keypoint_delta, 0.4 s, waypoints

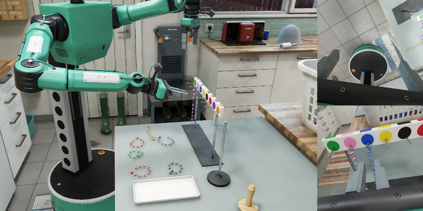R 105 431 1034, 94 29 18, 18 1 -98, 16. L 149 281 1283, 0 100 0, -50 0 -87, 110. Camera 640, 0 42 91, 100 -1 0

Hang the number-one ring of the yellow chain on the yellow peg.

R485494500498514495486537498 L500500500500500500500500500
